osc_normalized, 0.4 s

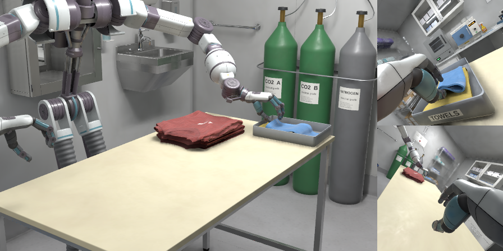R 577 -609 183, 17 46 -87, 30 81 50, 60, tips 21 18 153, 30 98 155, 6 98 155. L 736 544 68, 53 21 -82, -77 -29 -57, 27, tips 22 -34 153, 30 -82 155, 6 -81 155. Base. Camera 2035 -1505 764, -64 71 -29, 74 67 0

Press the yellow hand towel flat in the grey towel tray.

[0.000, 0.000, 0.000, 0.000, 0.000, 0.000, -0.01, 0.000, 0.000, 0.000, 0.000, 0.000, 0.000, 0.000, 0.000, 0.000, -0.045, -0.013, 0.010, -0.028, 0.052, -0.013, 0.55, 0.000, 0.000, 0.000, 0.000, 0.000, 0.000, 0.000, 0.000, 0.000, 0.000, 0.000, 0.000]
